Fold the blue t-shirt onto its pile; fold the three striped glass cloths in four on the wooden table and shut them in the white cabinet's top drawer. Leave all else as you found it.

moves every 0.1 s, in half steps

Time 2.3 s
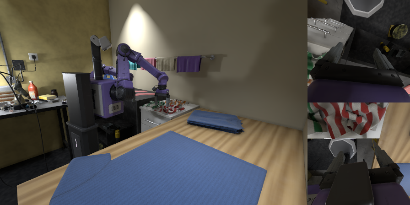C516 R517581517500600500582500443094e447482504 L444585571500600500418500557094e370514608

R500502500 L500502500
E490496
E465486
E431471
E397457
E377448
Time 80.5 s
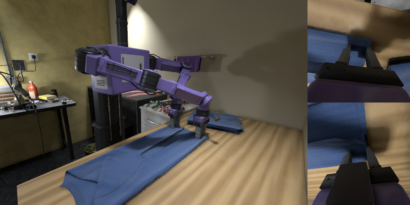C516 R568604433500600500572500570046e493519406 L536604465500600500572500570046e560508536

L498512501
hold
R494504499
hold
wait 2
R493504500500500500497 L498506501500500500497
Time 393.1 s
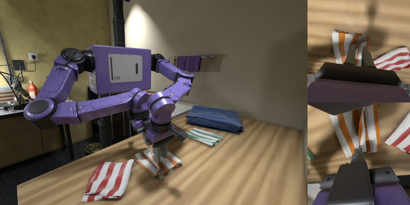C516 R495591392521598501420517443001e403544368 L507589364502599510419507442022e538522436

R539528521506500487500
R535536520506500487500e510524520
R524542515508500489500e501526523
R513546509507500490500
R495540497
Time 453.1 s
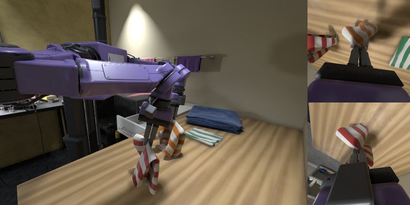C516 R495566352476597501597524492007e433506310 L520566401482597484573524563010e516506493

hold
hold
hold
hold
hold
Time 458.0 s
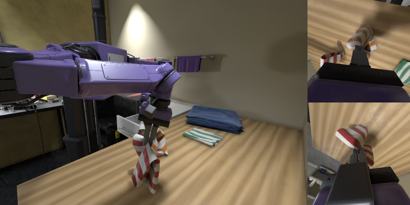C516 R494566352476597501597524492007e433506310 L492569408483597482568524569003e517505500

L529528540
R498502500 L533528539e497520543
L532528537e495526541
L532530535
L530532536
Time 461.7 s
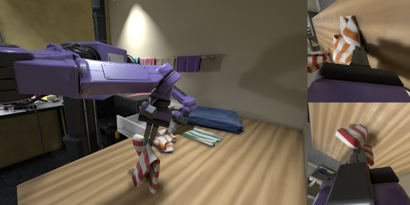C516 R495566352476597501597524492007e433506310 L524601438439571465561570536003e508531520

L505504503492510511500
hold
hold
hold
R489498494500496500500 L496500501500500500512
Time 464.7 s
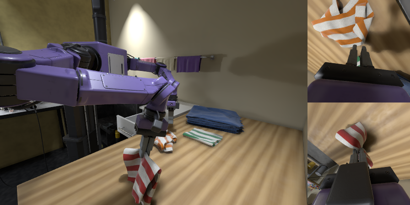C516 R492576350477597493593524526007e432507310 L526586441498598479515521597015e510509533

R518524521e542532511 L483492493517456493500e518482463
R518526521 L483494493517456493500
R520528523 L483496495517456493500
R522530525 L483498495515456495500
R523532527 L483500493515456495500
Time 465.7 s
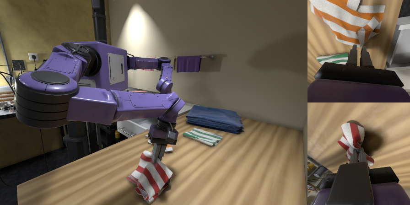C516 R502590361476597493593525526007e447518315 L520584438510599505454500589015e516501515

R525546530499500504500e552540534 L489502498503466495500
R525546530e551542536 L489504498501468496500
R523540527498500502500 L494504499501474496500
R517530519 L494504499502480498500
R508520511
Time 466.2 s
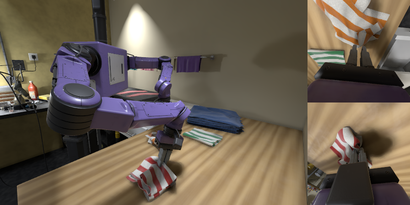C516 R507598366474596492593528526007e455525321 L519585437511599508438501578015e517499511

R501510506
R498504502500500500500
hold
R498500500
R498500500500500500514 L498500500500500500529
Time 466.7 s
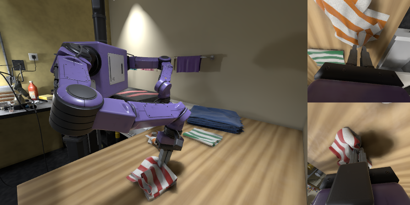C516 R508599367473596492593528526012e456526321 L518585437511599508436500577015e517499511

hold
L498500500
hold
R498500502 L498502500
R505490505502500498500 L497500494
R513480508502502498500 L495500483
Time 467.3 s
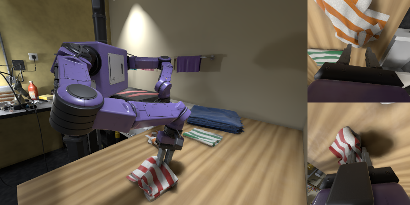C516 R508599367474596492593527526021e456525321 L518585437511599509436500577044e517499510

R517468507501504496500 L493496459
R519464505501508494500 L490494437e504506439
R522458500500514490500 L489494421e500514429
R530456495502522488500 L488496415498500502500
R540454485503532483500e501488496 L490498413496500503500
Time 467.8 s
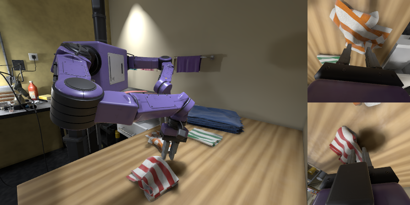C516 R514590368479598495596521517021e457522321 L517584423510599509436500577044e517499498

R549456476503538481500e497490494 L490500414
R552462469501542480500 L489500419494500503500
R551468467501542480500 L488502425495500505500
R549476464499542480500 L487508431e485526446
R547480464499540480500 L486512439495500505500e485530448
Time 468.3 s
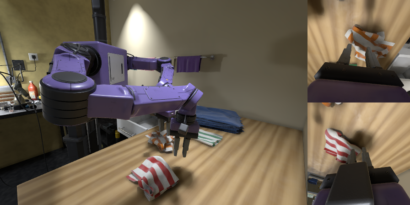C516 R525583361493600500599507487021e455519318 L515584406507600506436500577044e515502484

R540486469497536484500 L488514451e486532462
R531492477498528488500 L490512465496500503500e489524469
R518496485499516492500 L492508479
hold
R500500498500502498500
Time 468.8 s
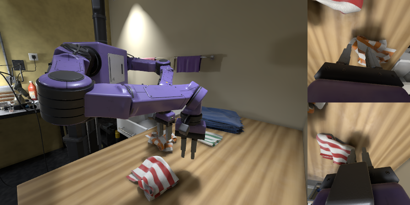C516 R530581357500600500596500472021e454518318 L514586400505600505436500577044e512506478

hold
L498500502
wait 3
L498500502
hold
hold
L498510498503500504486
L497522496508500509500
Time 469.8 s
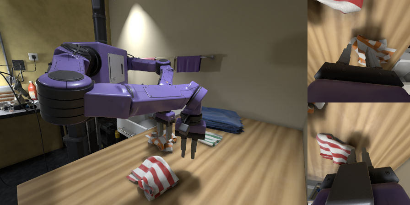C516 R530581357500600500596500472021e454518318 L514586400505600505436500577042e513506478

L495540493513500516500
L492550491518500521500
L491558493517500519500
L491558497515500516500e465556457
L492552501508500509500
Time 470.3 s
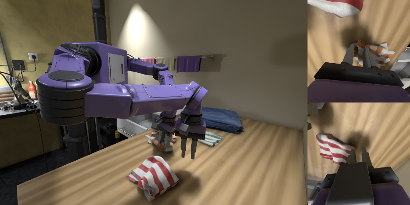C516 R530581357500600500596500472021e454518318 L513596399492598516437483576030e507513469

R496500503 L493540505505500505500
L495524505
hold
hold
hold
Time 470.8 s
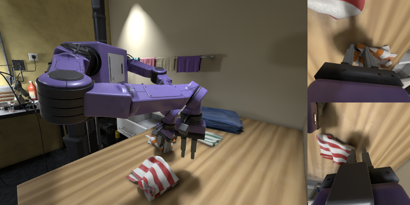C516 R530581357500600500596500472021e454518318 L512602399490598518438479575030e505518467

hold
L494502501500500500497
L492504501
L492504499500500500497
L494502501
L496500501500500500497
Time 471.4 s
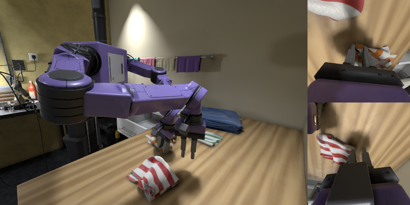C516 R530581357500600500596500472021e454518318 L512602399489598518438479575023e505518467

hold
L498500502500500500497
hold
L498502502500500500497
hold
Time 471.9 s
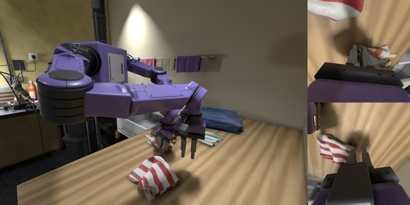C516 R530581357500600500596500472021e454518318 L512602399489598518438479575015e505518467

L498502502500500500497
L496500501500500500492
L496500501500500500493
L496500501500500500494
L498502502500500498495
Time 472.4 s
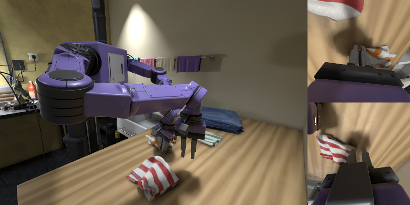C516 R530581357500600500596500472021e454518318 L511602399489598518438479575010e505518467

L498500502498500498495
L497496505
L495488507495502497500
L494480511493504495500
L494472513489506492500
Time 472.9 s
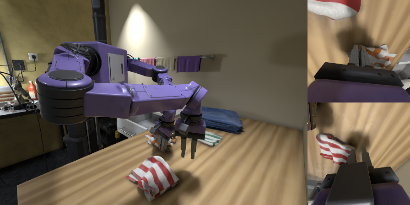C516 R530581357500600500596500472021e454518318 L511600400492598515438483577009e507516469

L494468515488508490500e525478539
L494466515488508490500e522480537
L494470513490508491500e517484532
L496478511493504495500e512488524
L495486507495502497500e506494513
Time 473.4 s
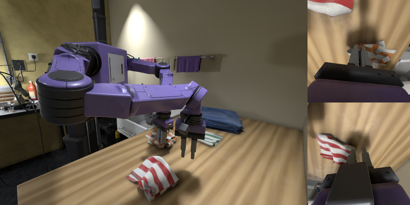C516 R530581357500600500596500472021e454518318 L511594402498600508441492581009e512510477

Le501506508
hold
hold
L498502500
R496500501500500500522 L498500502
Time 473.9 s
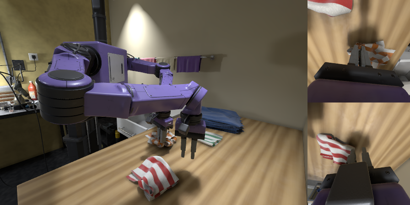C516 R530581357500600500596500472021e454518318 L510593402499600507441493581009e512511478

R486498502504504497500 L499486506498502498500
R474496504508508497500 L498468512495506497500
R455492507513516494500 L495444521493508495500
R439488512519520493500 L494424527493510495500e518456546
R428486518523522490500 L495412531493510495500e516450550
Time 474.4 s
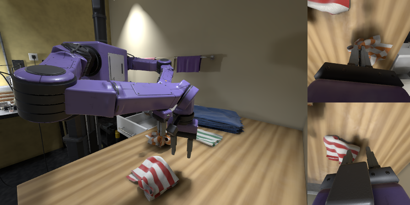C516 R523580358504600508593499463043e447516314 L510583406502600503445498584009e514505483

R425486523525522490500e423478474 L495408533497512494500e512450547
R421488527526522488500 L495406533499512496500e509448541
R418488534530522487500 L497406531503512495500e504444534
R420488542530522485500 L496404527503510495500e501444528
R423488549532522483500 L494404525503510495500e498444525
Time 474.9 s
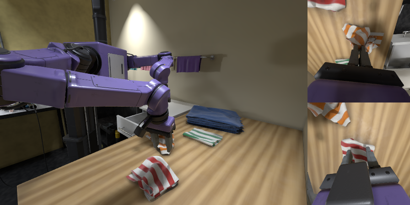C516 R509577364515596524587499450043e427507309 L510565412505600502452501588009e516492492

R429492558531522481500 L494404523503508495500e495444521
R433494564531520481500 L493406521505508495500e488432514
R443496562528518483500 L494420515e483428507
R456496550522514486500 L494436511504504497500e485442505
R473498531 L495462505502502498500
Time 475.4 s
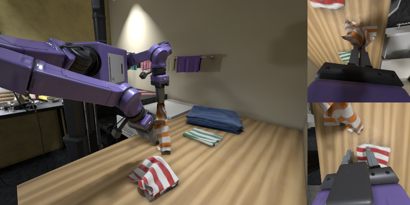C516 R495575377532586540578500437043e413497310 L509546416509600504456500590009e513478496

hold
R497502505502500498500
hold
hold
hold
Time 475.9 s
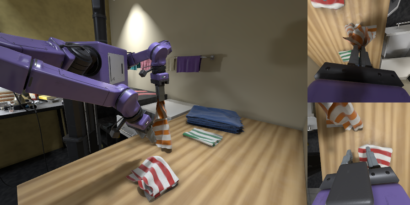C516 R495575378534585541577500437043e411495310 L509544416509599504457500590009e513476496

hold
hold
hold
L498502500
hold
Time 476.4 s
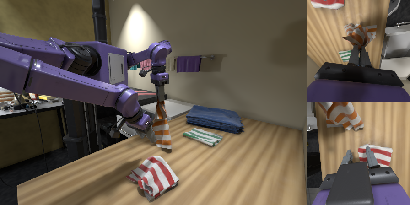C516 R495575378534585541577500437043e411495310 L509545416509599504457500590009e513476496

hold
hold
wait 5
R499506504495500505494
R501510508489502510500
R503516518481504517500
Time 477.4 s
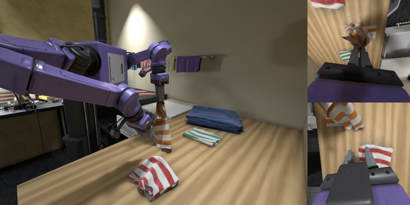C516 R495576378532586539577500437037e413497310 L509545416509599504457500590009e513476496

R504520524475504520500
R502522534471506523500
R501522542469506523500
R495522554471506521500
R488522563475506518500
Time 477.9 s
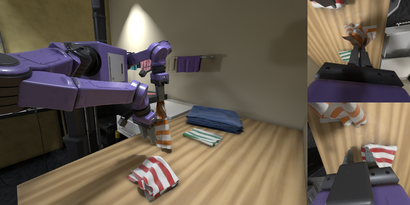C516 R496580385518596521575500434037e431512310 L509545416510599504457500590009e513476496

R479522570478504516500e606582541
R476522573482504513500
R474522573484504511500
R476520573487504508500
R476518575489504506500
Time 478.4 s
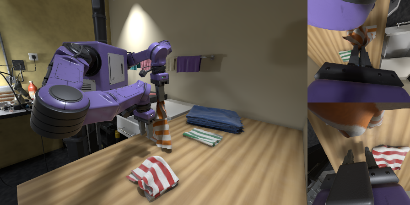C516 R491584400509599507573498431037e451527320 L509545416509599504457500590009e513476496

R476516577493504505500e575544563
R476516577493504505500e570542566
R478518577494504503500e564538568
R484520576494504503500e561532573
R492524576494504503500e557528576
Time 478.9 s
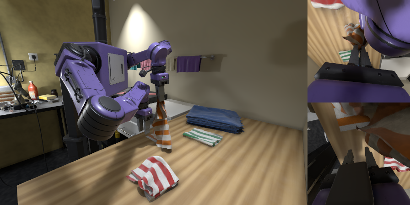C516 R487588416506600501571497429037e466535333 L509545416509599504457500590009e513476496

R502526575494504503500e551526579
R510530573494504503500e545524578
R517534568e537524575
R519540564496504501500e528526568
R521552551e513528557
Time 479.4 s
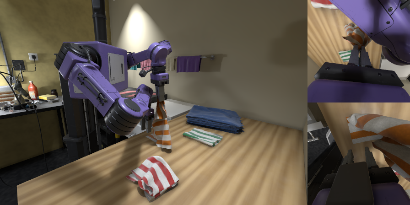C516 R490594431504600497569495428037e476540350 L509545416509599504457500590009e513476496

R516560538498502500500e499530545
R512560522e490526526
R506550509e488522514
R500532502
hold
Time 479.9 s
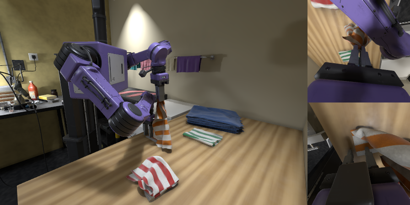C516 R493604436503600496568494427037e475545356 L509545416509599504457500590009e513476496

hold
R498504500
hold
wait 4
R498504500500500500497
R498506500502500502500
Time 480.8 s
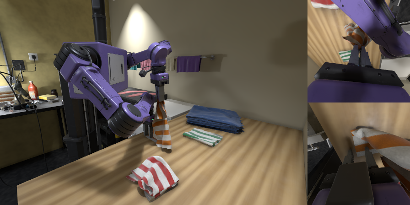C516 R493605436503600496568495427034e475546356 L509545416509599504457500590009e513476496

R500506498502500502497
hold
R500504498500500500497
hold
R498504500500500500497
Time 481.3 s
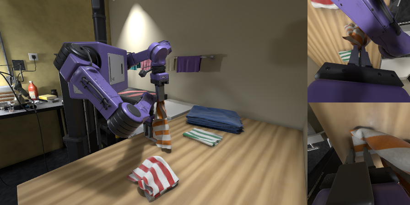C516 R493605436502600497568496427028e475546356 L509545416509599504457500590009e513476496

hold
R498504500500500500497
hold
R498504500500500500497
hold
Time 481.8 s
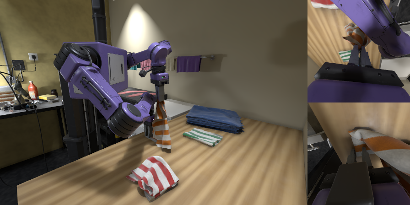C516 R493605436503600497568496427021e475545356 L509545416509599504457500590009e513476496

R498504500500500500497
R498504500502500502490
R498504500505500503490
R498504498509500507493
R498504498507500507494
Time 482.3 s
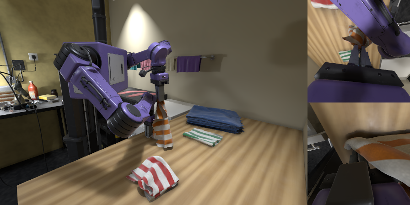C516 R493605437501600499568498427009e474545355 L509544416509599504457500590009e513476496

R500506498505500505495
R500506498500500502495
R498508498
hold
hold
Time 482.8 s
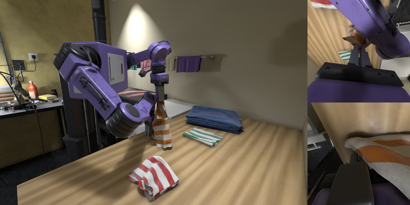C516 R493605437500600501568501427007e474545354 L509544416510599504457500590009e513476496

hold
hold
hold
R497502496
R497496494
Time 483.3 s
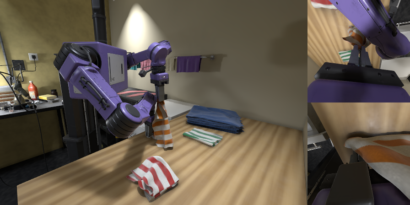C516 R493605437500600501568501427007e474545354 L509545416509599504457500590009e513476496

R497484494
R497474494e506490497
R499466496498500498500e508488497
R497464496
R500468498
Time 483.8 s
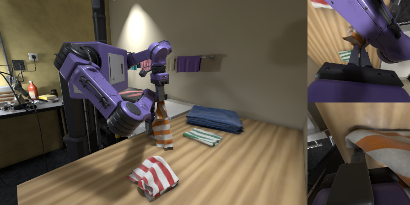C516 R493599436500600500568500427002e475543353 L509544416509599504457500590009e513476496

R500474498
hold
hold
hold
hold
hold
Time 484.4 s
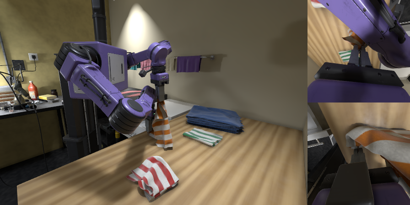C516 R493596435500600500568500427002e477541353 L509545416509599504457500590009e513476496

R496498499 L509498515500506500535
R495496497 L521496529500512500500
R493492493 L539492554500522500500e510522563
R490488491 L552492570500530500500e509530582
R490482487500498500500 L558492582500538498500e507538590
